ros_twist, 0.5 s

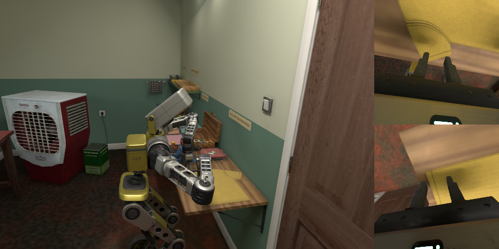R 286 -200 816, 0 0 -100, -1 100 0, 43. L 243 40 843, 0 0 -100, 2 -100 0, 34. Base. Camera -30 -1246 1570, 19 93 -31, 98 -19 3

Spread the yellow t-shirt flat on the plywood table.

right_twist: {linear: {x: -0.003, y: -0.003, z: -0.063}, angular: {x: 0.00, y: 0.00, z: 0.00}}
right_gripper: {position: 0.034}
left_twist: {linear: {x: -0.059, y: 0.010, z: -0.109}, angular: {x: 0.00, y: 0.00, z: 0.00}}
left_gripper: {position: 0.034}
cmd_vel: {linear: {x: 0.000, y: 0.000}, angular: {z: 0.000}}
